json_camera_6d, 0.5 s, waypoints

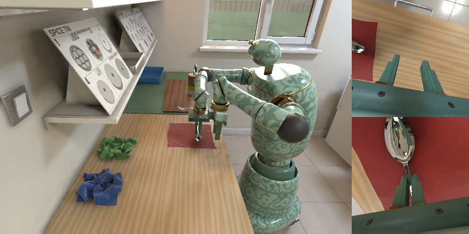R 122 80 1236, -2 88 48, -100 -3 1, 6. L 174 72 959, -2 88 47, -1 47 -88, 40. Base. Camera 676, 2 -88 -47
{"right": {"position": [0.122, 0.080, 1.236], "rotation": [-0.018, 0.475, -0.880, -1.000, -0.025, 0.007], "gripper": 0.006}, "left": {"position": [0.174, 0.072, 0.959], "rotation": [1.000, 0.022, -0.002, -0.012, 0.472, -0.882], "gripper": 0.040}, "base": [0.000, 0.000, 0.000]}

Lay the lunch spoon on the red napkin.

{"right": {"position": [0.121, 0.085, 1.239], "rotation": [-0.018, 0.476, -0.879, -1.000, -0.026, 0.007], "gripper": 0.000}, "left": {"position": [0.174, 0.072, 0.959], "rotation": [1.000, 0.022, -0.002, -0.012, 0.472, -0.882], "gripper": 0.040}, "base": [0.000, 0.000, 0.000]}
